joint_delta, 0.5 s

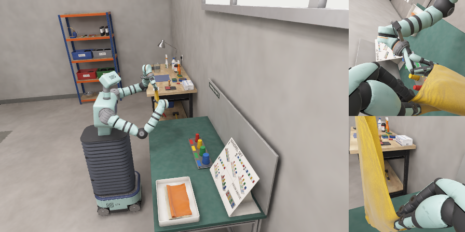R joints 63 27 -5 91 126 -123 64, 502 -69 264, -48 45 -76, 69 72 -1, 0, tips 12 35 106, 19 41 105, 3 42 106. L joints 92 42 -22 98 129 -126 33, 482 72 413, 31 6 -95, -21 98 -1, 0, tips 13 -33 105, 18 -42 105, 3 -41 106. Torso joints 225. Base. Camera 452 -1915 1131, 8 89 -45, 99 -12 -4

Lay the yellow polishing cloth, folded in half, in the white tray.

R512536492552423508544501t502516495i498491496m501495497 L513524444509432518613500t500488496i499508497m500504498 B500500500
